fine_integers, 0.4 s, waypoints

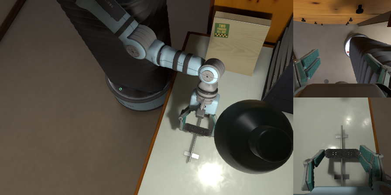R 489 -458 820, -1 -54 -84, -100 1 1, 94. L 253 289 962, 0 0 -100, 0 -100 0, 120. Camera 516 -680 1645, -26 32 -91, 93 32 -16
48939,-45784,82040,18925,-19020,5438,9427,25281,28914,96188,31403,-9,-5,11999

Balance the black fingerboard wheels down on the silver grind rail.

48968,-45862,81011,18983,-18981,5533,9195,25227,28929,96207,31409,-9,-9,12000
